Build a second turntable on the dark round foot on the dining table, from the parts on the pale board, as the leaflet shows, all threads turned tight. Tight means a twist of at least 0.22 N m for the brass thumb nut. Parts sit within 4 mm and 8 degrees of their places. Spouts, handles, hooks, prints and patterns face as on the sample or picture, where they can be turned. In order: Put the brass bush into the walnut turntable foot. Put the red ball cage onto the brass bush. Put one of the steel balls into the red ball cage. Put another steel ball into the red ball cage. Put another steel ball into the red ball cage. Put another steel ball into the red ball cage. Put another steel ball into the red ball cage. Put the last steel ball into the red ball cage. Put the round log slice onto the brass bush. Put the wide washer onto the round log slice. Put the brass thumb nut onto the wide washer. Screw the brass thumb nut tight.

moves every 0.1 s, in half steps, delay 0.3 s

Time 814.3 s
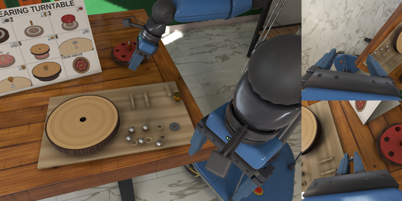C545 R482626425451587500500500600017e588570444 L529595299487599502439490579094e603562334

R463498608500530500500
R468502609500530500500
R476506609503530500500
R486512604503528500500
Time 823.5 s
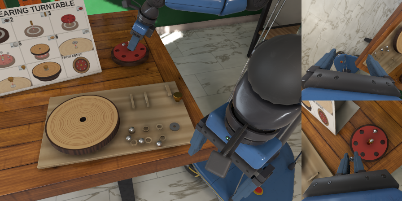C545 R482621450458590514532500595017e587570442 L529595299487599502439490579094e603562334

R497536592503522506500
R494544571503516506500
R496546548504510504500
R498536526
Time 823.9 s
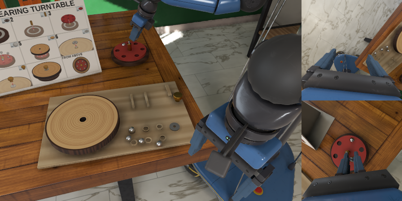C545 R482625473461589523551500586017e584570441 L529595299487599502439490579094e603562334

R499524507501502501510
R500514500501500501509
R500504500
hold
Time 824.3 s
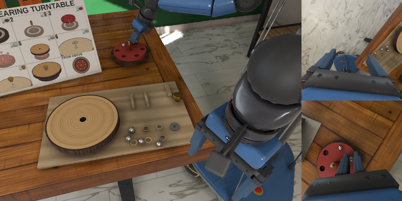C545 R482633482460588527556500583017e580570441 L529595299487599502439490579094e603562334

hold
hold
hold
hold
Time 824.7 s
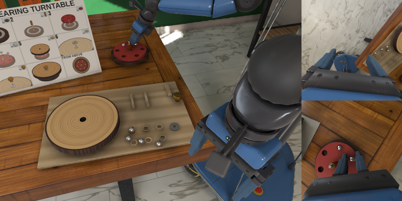C545 R482634482460587528556499583026e580570441 L529595299487599502439490579094e603562334

R500490500
R501480499499500499503
R501478493499498499500
R502476483499496499500
R505462459498490496500
R507450436495482493500
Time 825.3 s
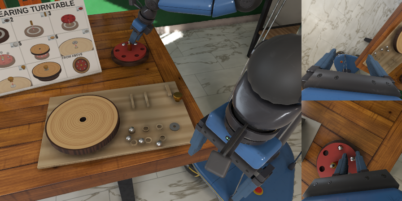C545 R482632482460588527556500583026e580570441 L529595299487599502439490579094e603562334

R505454415495476493500
R500470400498472496500
R493486393499470499500
R491498391500470500500
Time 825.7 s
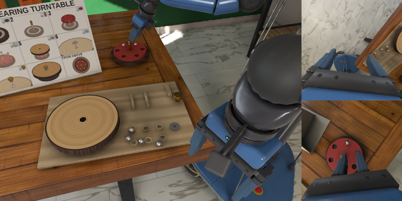C545 R483624473461589523549500587029e583570441 L529595299487599502439490579094e603562334

R496508390500470503500
R498512390499470504500
R506510391499470504500
R514508390500470503500
